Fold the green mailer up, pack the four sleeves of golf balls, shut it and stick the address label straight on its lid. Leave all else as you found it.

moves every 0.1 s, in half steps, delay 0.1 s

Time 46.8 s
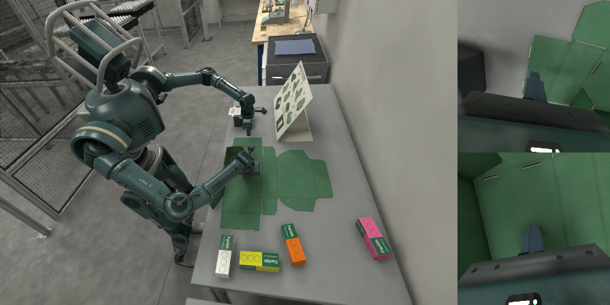C544 R503703421507590543599498488000e444649347 L507693482500600499489499401000e457630537

L498486454
L498488445496500500500
L495474440489500501500
L495458434486500502500
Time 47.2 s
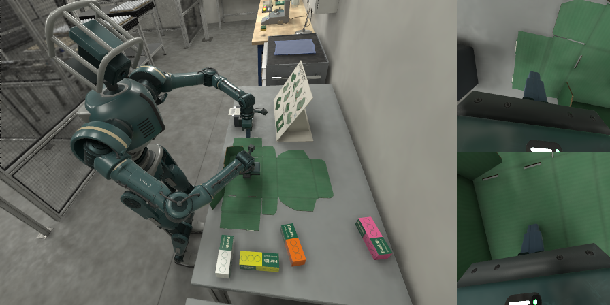C544 R503703421507590543599498488000e444649347 L506690472500600497489497401000e460630532

L495456429484500503500e518488473
L495466420486500502500e520490468
L495480416487500502500e522498458
L493494412489500501500
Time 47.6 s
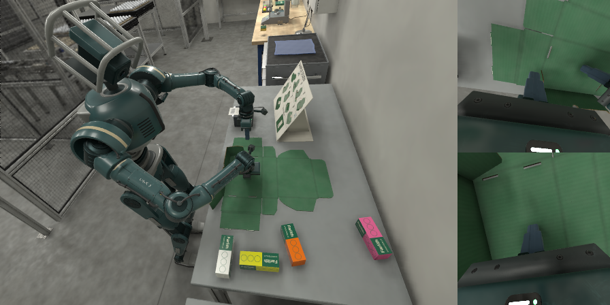C544 R503703421507590543599498488000e444649347 L503680454498599485489485402000e465629525

L494502419
L495508429
L499508456
L501504479
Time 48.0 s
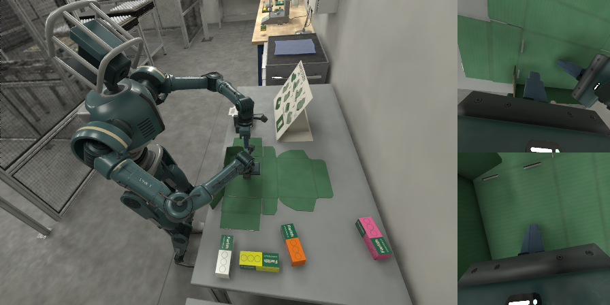C544 R503703421507590543599498488000e444649347 L502681440498599483489483402000e468630515

hold
hold
hold
hold
L540500536504500500500
